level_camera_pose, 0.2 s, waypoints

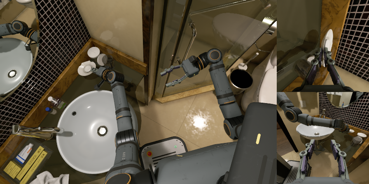R 104 711 332, -90 25 -34, -35 0 94, 51. L -306 859 464, -70 53 48, -51 -84 18, 5. Camera 966, -4 94 35, 100 5 0
R526678333410525466465500594051 L423715366430553548449416518005

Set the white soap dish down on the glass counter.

R526678333409525466465500594051 L430730365427553543452415523000
